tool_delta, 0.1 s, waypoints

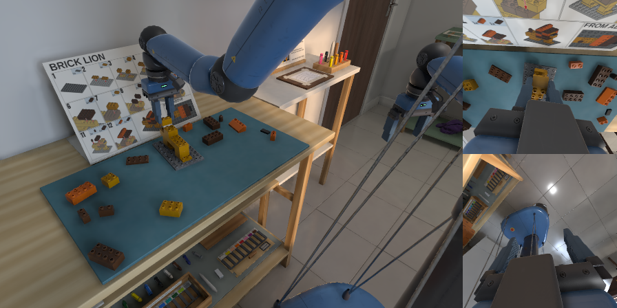R 510 448 737, 0 100 0, 98 0 21, 94. L -196 435 799, 0 100 0, 81 0 59, 30. Camera 539, 1 58 81, 100 -2 0

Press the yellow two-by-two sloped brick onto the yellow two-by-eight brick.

R500501500500500501500 L499501504500500500471
